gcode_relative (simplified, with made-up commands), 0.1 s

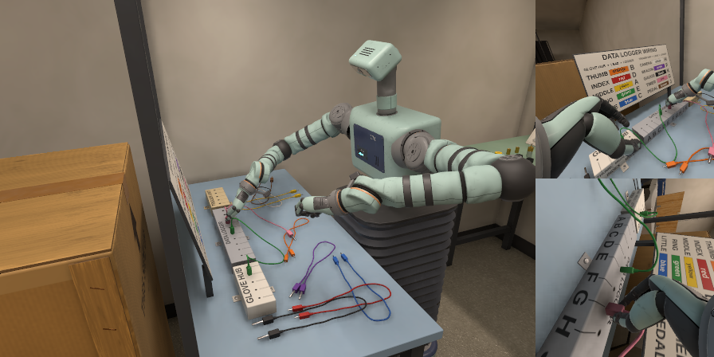R 594 -117 890, 57 -31 -76, 49 87 1, 2, tips 11 29 104, 13 50 105, 6 38 53. L 439 243 1057, 1 -64 -77, -95 25 -21, 14, tips 13 -20 104, 13 -58 105, 5 -36 62. Base. Camera 768 1020 1535, -26 -88 -40, -95 30 -5

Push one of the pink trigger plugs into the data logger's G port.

T1 G91 G1 X0.1 Y0.6 Z2.4 A0.0 B0.0 C0.0 S0.0
T2 G91 G1 X0.0 Y0.0 Z0.0 A0.0 B0.0 C0.0 S14.4
